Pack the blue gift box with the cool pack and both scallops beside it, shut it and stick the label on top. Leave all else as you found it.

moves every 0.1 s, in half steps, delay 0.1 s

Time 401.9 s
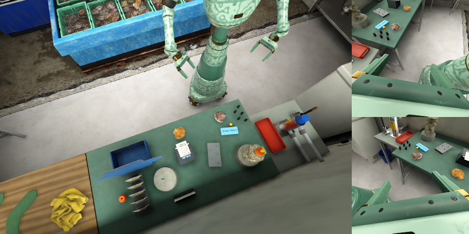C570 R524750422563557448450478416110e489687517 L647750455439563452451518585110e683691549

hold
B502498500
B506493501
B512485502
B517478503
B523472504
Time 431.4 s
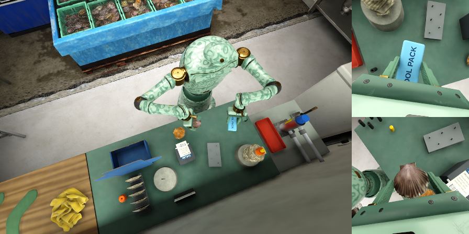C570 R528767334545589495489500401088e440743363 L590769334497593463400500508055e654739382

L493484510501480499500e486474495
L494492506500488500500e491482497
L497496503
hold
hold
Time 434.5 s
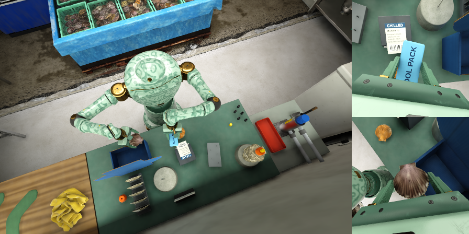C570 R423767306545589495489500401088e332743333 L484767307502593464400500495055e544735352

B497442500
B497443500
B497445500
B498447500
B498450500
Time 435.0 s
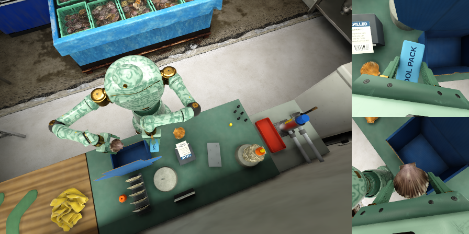C570 R393767297545589495489500401088e302743325 L454767299502593464400500495055e514735344

B497452500
B497455500
B498457500
B498461500
B498465500
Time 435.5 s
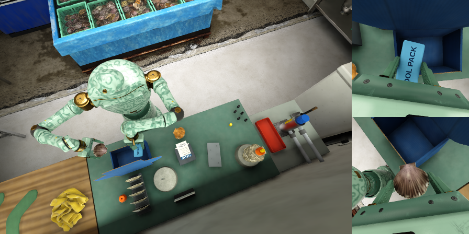C570 R369767290545589495489500401088e278743318 L429767292502593464400500495055e491735338

B499469500
B499472500
B499476500
B499481500
L503498503 B499485500
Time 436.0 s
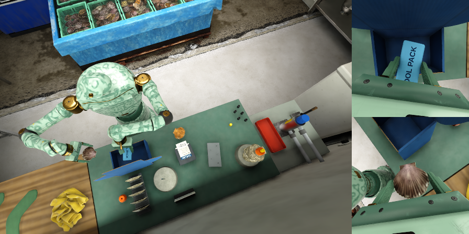C570 R353767286545589495489500401088e264743314 L414767288502593464400500495055e477735334

B499489501
B500494500
hold
hold
hold
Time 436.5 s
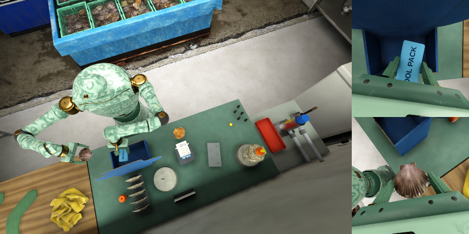C570 R350767285545589495489500401088e262743314 L411767287502593464400500495055e474735333

hold
L511514486
L525532471500498500500
L530546465
L527554468500498500500e513522507
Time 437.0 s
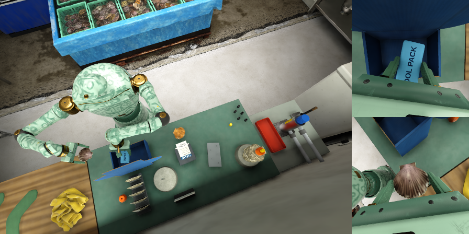C570 R350767285545589495489500401088e262743314 L414772283502593464400500494055e476740333

L516564480
L507570493
L501574499
L500572500e503530503
L500562500e503520503
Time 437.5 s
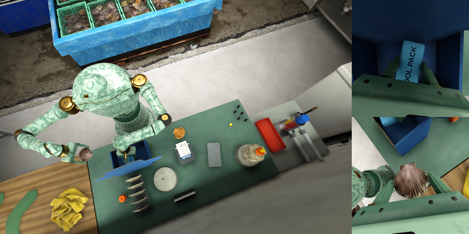C570 R350767285545589495489500401088e262743314 L418791278502593464400500493055e478749335

L500550500
L501538499
L501526499
L500512500
hold
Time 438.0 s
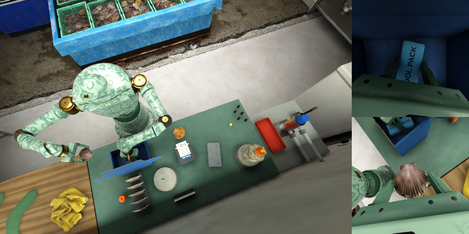C570 R350767285545589495489500401088e262743314 L418803278502593464400500493055e478754335

hold
hold
hold
L500498503500500500516
hold
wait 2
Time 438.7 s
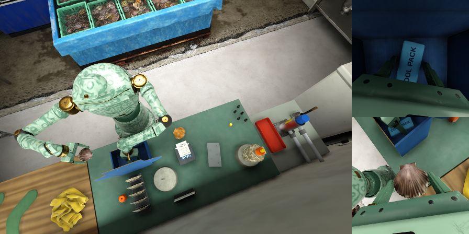C570 R350767285545589495489500401088e262743314 L418803278502593464400500493071e478754335

L500500500
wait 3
L500470503
R504498501 L499438504
R524500504500498503500 L496416510
R551502504 L495406514
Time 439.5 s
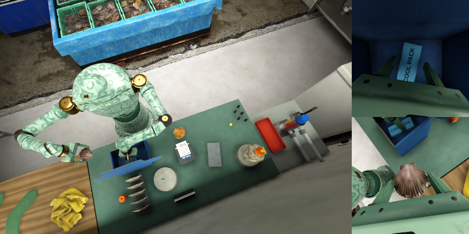C570 R352767285544589495490500401088e264743311 L417792279502593464400500493071e478747335

R572502505499496504500 L496404527
R584502508499494507500 L501410540500504500500
R589502508499494507500 L527432550497512500500
R591502506500494506500 L555460558494518500500
R591504506500494506500 L572478563493522502500
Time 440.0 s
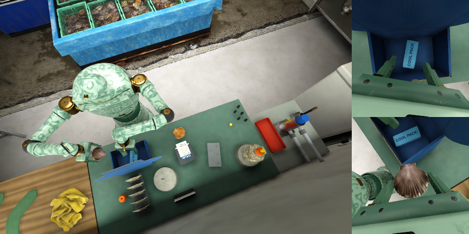C570 R375768287539592498494500400088e285742294 L423771290499592461400500501071e487735341

R589504508499496504500 L578488560494524503500
R587502508499496504500 L578492560496526502500
R588502506500494506500 L579494562494526500500
R589502508500494506500 L581492560493526502500
R588504506497494506500 L581492560493526502500
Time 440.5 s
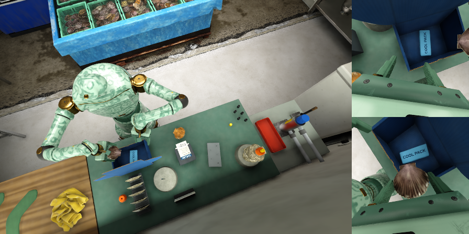C570 R400770288533594500500500400088e312739286 L444769306488589457403499525071e508739369

R588502506499494504500 L578492560494524500500
R588502506500496506500 L572492557496524502500
R586502505500496506500 L559494548496520502500
R584502505499494504500 L546494538496514502500
R571502504499496504500 L525496521
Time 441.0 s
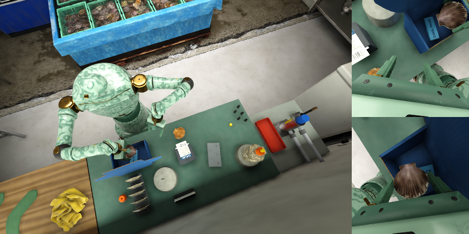C570 R424771290527596502505500400088e338734287 L462767320478586455410500544071e515742399

R554500501499496501500 L509498505500502500500
R528500499 L500500500
R508498500
hold
hold
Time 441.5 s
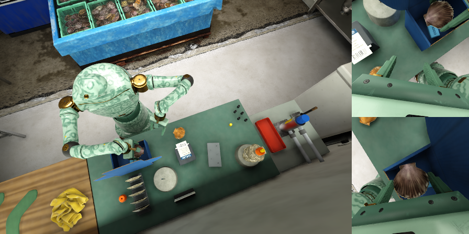C570 R432771290526597501507500400088e346733289 L463767321477586455411500545071e515742401

hold
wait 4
R502518486
R506540473501502501500
R505562480
R501574493
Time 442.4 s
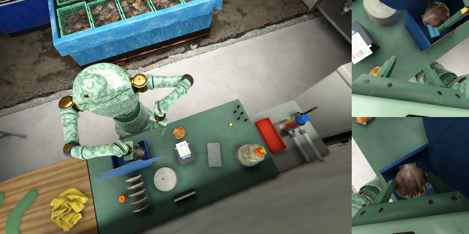C570 R433777286525597502506501400088e347738289 L463767321477586455411500545071e515742401

R497576500
R497576503
R499566501
R499554501
R499540501
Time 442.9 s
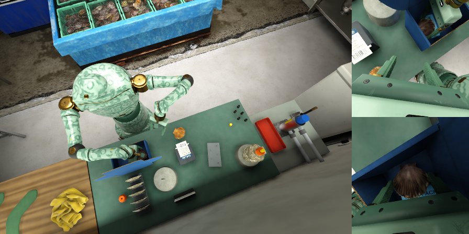C570 R432798286525597502506501400088e346750289 L463767321477586455411500545071e515742401

R499526501
R499514501
hold
hold
R500498500500498500515
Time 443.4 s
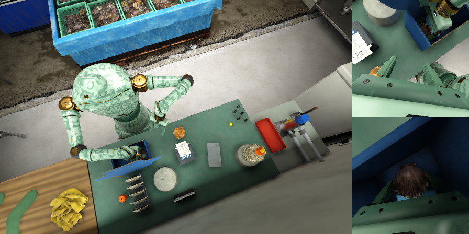C570 R432803286526597502506501400088e346752289 L463767321477586455411500545071e515742401

hold
hold
hold
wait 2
R496470502500502500500 L524508509501502499538
R492438500 L550520520
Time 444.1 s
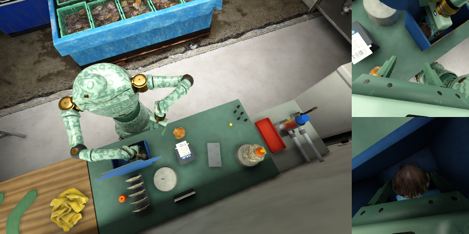C570 R432801286526597502506501400103e346750289 L465767321478587456411500545089e515742403

R482416499e484456493 L570528528501502499500
R472406498e477452492 L580532532501504499500
R458406498500502500500 L584536533503504500500
R446412499499504499500 L587536533503502500500
R429434499498508496500 L586534532501502499500
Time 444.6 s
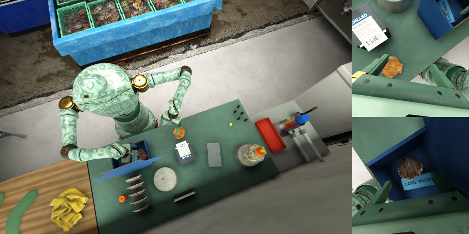C570 R423777285527596501504500400103e337737286 L487777329477587458412500548109e512742422

R411458498500514494500 L584536530503504497500
R401476497500518492500 L570548522
R397488499498522490500 L553562511501502499500
R397494499498522490500 L528560502
R398494500500520492500 L506548494
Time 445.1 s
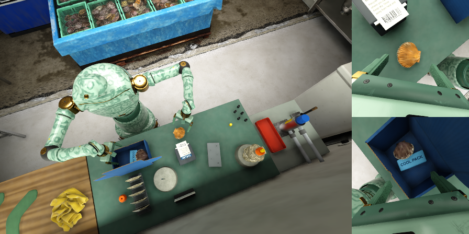C570 R397770285535594493487498401103e308738286 L504791334476588459414500550109e510741428

R397494499500520492500 L497528494
R397494499497522492500
R397492499497522492500
R397492499498522490500
R400494498500520492500
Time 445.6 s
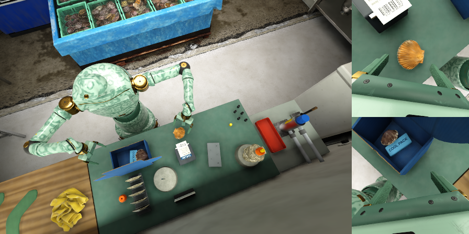C570 R369768284542589484467498406103e277742299 L504795333477588459413500550109e511742427

R402494498500520492500
R416494498498518493500
R439496500500512494500
R467498499500506497500
hold
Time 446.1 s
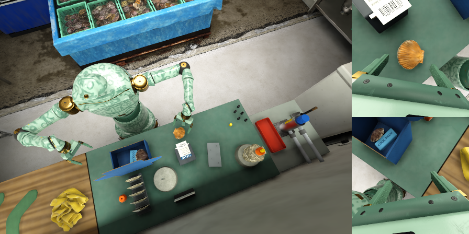C570 R350766284545586477455500411103e259743316 L504794333477588459413500550109e511742427

hold
hold
hold
hold
L494512489500496500495
L488526478500494500500
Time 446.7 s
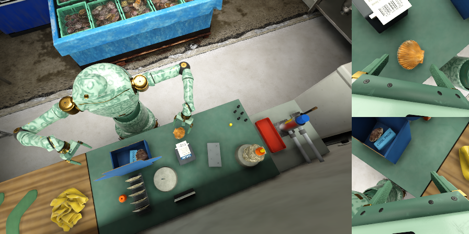C570 R350766284544587477455500411103e259743316 L503795332477588459413500549104e511742426

L485534475500494500495
L487538479
L491532486
L495522490500500500500
L497512494
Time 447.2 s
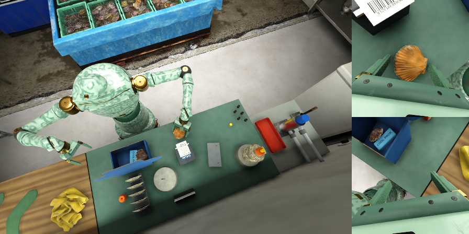C570 R350767284544587477455500411103e259743316 L501804327478588459412500547099e513745420

R499500501 L499504499
hold
hold
L499498501500500500495
hold
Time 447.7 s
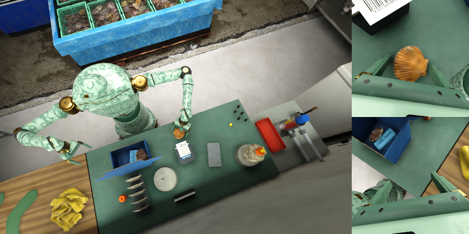C570 R350767284544587477455500411103e259743316 L500805326478588459412500547094e513745420

L500498500500500500495
hold
L500500500500500500495
hold
L499500501500500500495
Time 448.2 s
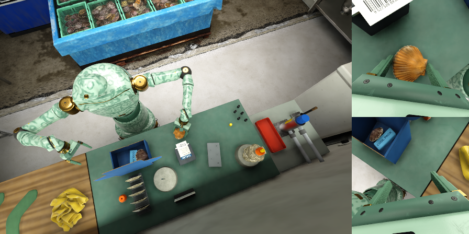C570 R350767284544587477455500411103e259743316 L500805326478588459412500547086e513745420

hold
L500500500500500500495
hold
L500500500500500500495
L500500500500500500504
hold
L500494500500500500504
L499472501
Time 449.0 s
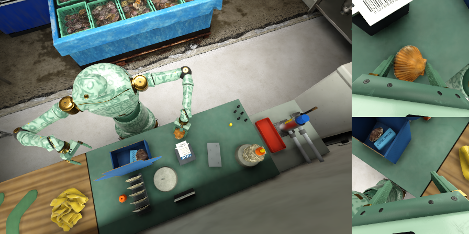C570 R350767284544587477455500411103e259743316 L500805326478588459412499547081e513745420

L492448500499502499500
L472432498500508497500
L452428493503514497500
L432434491503520497500
L419438489503522497500
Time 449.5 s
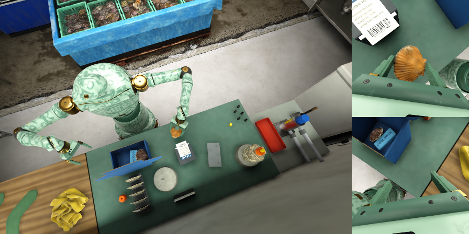C570 R350767284544587477455500411103e259743316 L490788325476589462417501555081e514744417

L415440488503524497500
L413442487503524497500e508494433
L415442488503524497500
L415440488501524496500
L415446485501524496500
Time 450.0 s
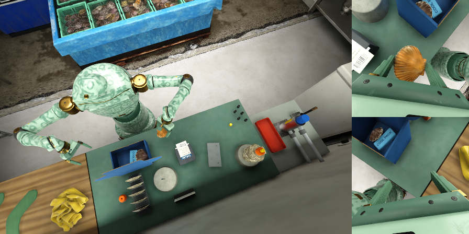C570 R350767284544587477455500411103e259742316 L467772322472591470431503572081e515743398

L413450481503526497500
L414458477503526497500
L413466470504524496500
L414478463504524496500
L417490457501524496500
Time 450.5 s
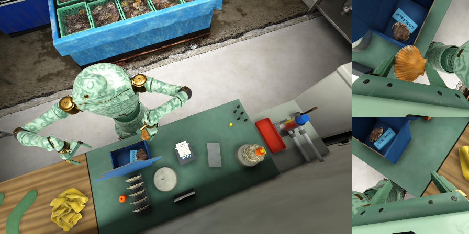C570 R350767284544587477455500411103e259742316 L443762314470594481451502587081e508737370

L421500453500524497500
L425508448501524499500
L428516445501522499500
L429518444500522497500
L432520444501522496500
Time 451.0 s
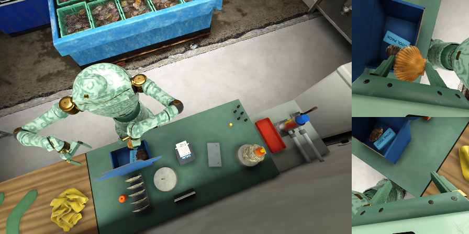C570 R350767284544587477455500411103e259742316 L422765300470595490471501596081e493734347

L432520444501520496500
L433518445500520497500
L435518447500520497500
L445516453500518497500
L457512464499514499500
